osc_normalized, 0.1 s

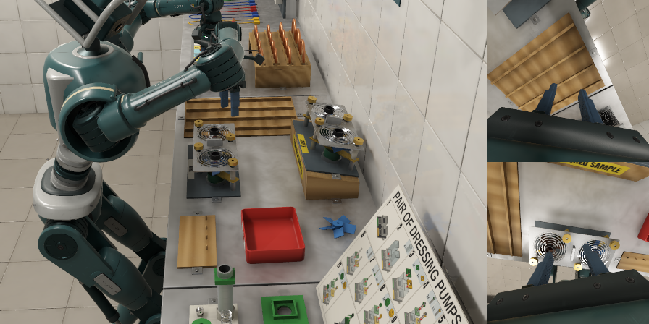R 372 34 185, 1 -2 -100, 32 -95 2, 57. L 347 351 177, -1 0 -100, -66 75 1, 42. Base. Camera 223 -1543 942, 10 86 -51, 99 -12 0

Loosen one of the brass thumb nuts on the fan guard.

[0.000, 0.003, -0.031, 0.012, -0.005, -0.350, 0.38, 0.000, 0.000, 0.000, 0.000, 0.000, 0.000, 0.24, 0.000, 0.000, 0.000]
